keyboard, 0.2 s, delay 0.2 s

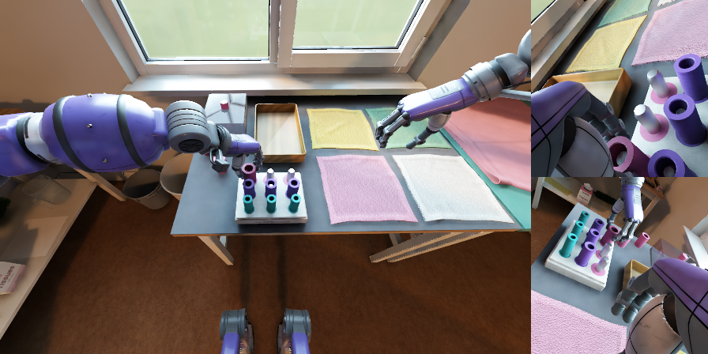R 310 294 305, 0 100 0, -98 0 20, 46, tips 15 17 125, 23 77 126, 6 77 125, -10 40 66. L -46 401 305, 2 100 -3, -72 -1 -69, 31, tips 16 -22 124, 23 -69 126, 6 -68 125, -10 -43 56. Base. Head 0 55. Camera 493, 0 82 57, 100 0 0

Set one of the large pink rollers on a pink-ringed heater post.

R> x1 L> x15 thumb 0 3 1 index -1 -1 0
